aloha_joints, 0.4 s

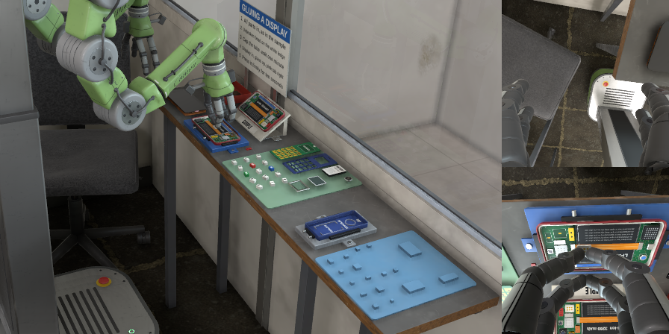R joints -18 -16 32 102 124 139 54, 432 -97 54, 18 0 -98, 0 100 0, 1, tips 18 -8 147, 18 9 147, -18 6 146, -18 -5 146. L joints 23 -35 60 92 69 -158 142, 352 314 78, 0 0 -100, 12 -99 0, 126, tips 18 74 147, 18 -74 147, -18 -74 147, -18 74 147. Torso joints 735. Base. Camera -405 -1746 961, 43 76 -49, 88 -47 5
[0.408, -0.616, 1.045, 1.605, 1.207, -2.762, 2.485, 1.00, 0.018, 0.074, 0.147, 0.018, -0.074, 0.147, -0.018, -0.074, 0.147, -0.018, 0.074, 0.147, -0.314, -0.277, 0.565, 1.777, 2.159, 2.426, 0.935, 0.01, 0.018, -0.008, 0.147, 0.018, 0.009, 0.147, -0.018, 0.006, 0.146, -0.018, -0.005, 0.146, 0.735, 0.000, 0.000, 0.000]

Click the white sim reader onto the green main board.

[0.407, -0.615, 1.044, 1.605, 1.205, -2.761, 2.485, 1.00, 0.018, 0.074, 0.147, 0.018, -0.074, 0.147, -0.018, -0.074, 0.147, -0.018, 0.074, 0.147, -0.231, -0.337, 0.533, 1.834, 2.211, 2.364, 0.903, 0.00, 0.018, 0.009, 0.138, 0.018, -0.015, 0.134, -0.018, -0.015, 0.134, -0.018, 0.016, 0.134, 0.735, 0.000, 0.000, 0.000]
